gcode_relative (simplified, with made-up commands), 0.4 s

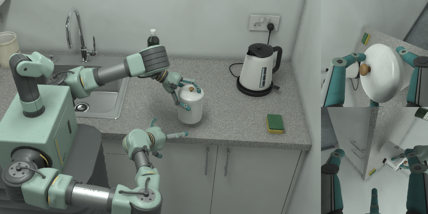R 431 189 1052, 37 72 -59, 27 52 81, 142, tips 0 -83 146, 72 42 147, -71 41 147. L 533 422 1076, 85 -11 -52, -37 -83 -43, 93, tips 0 63 146, 27 -16 144, -59 -35 146. Camera 530 -903 2174, -8 75 -66, 100 9 -2

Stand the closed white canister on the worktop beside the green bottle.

T1 G91 G1 X0.1 Y0.9 Z-0.2
T2 G91 G1 X-47.4 Y77.4 Z-1.1 A-0.2 B0.1 C7.5 S78.2
T2 M100 (index) 0.9 -1.7 0.5
T2 M100 (middle) -0.6 1.2 -0.2
